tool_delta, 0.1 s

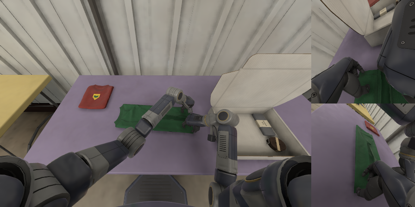R 197 621 289, -2 100 1, -87 -2 50, 23, tips 15 21 125, 15 74 126, 7 44 74, -10 40 66, -22 40 59. L 204 620 424, 2 100 1, -87 2 -49, 23, tips 15 -20 124, 15 -73 125, 6 -44 74, -10 -40 66, -21 -39 59. Base. Camera 641, 0 79 61, 100 0 0

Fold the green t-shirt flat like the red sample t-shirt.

R500500503500500500501t500500500i500500500m500500500l500500499 L500500502500500500501t500500500i500500500m500500500r500500500l501500500 B500500500
